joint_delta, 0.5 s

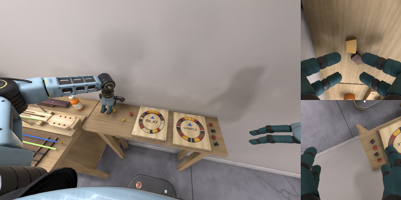R joints 107 103 -85 135 103 -108 -31, 294 -372 208, 0 0 -100, 42 91 0, 112, tips 19 -66 131, 19 66 131, -19 66 131, -19 -66 131. L joints 97 58 -116 100 -98 79 -131, 468 335 27, -2 21 -98, -100 -10 0, 28, tips 18 22 109, 19 -22 109, -19 -22 109, -19 22 109. Torso joints 729. Base. Camera 130 13 547, 65 12 -75, 17 -98 0

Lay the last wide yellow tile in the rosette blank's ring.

Rt500500500i500500500m500500500r500500500 L471489493484486472509484t500491500i500509500m500509500r500491500 B500500500
